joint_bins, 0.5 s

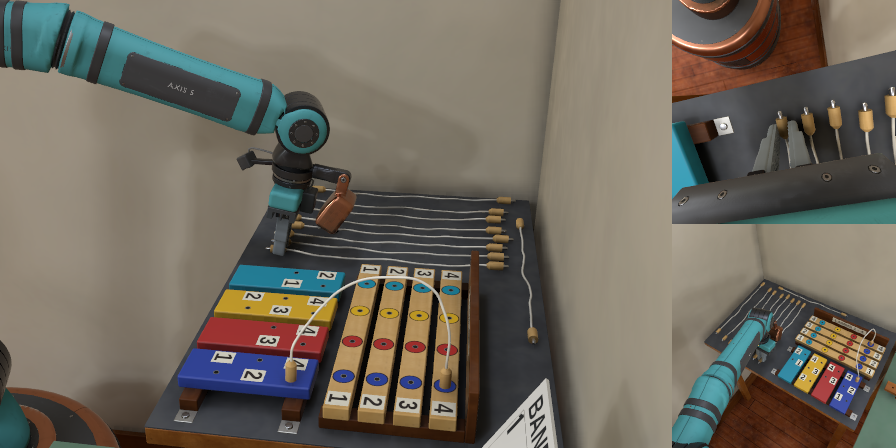R joints 20 2 111 3 76 18, 583 -178 17, -14 11 -98, 63 77 0, 13. Base. Camera 45 -1278 642, 46 78 -43, 86 -51 0

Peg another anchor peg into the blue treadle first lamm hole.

128 125 118 128 141 129 0 128 128 128
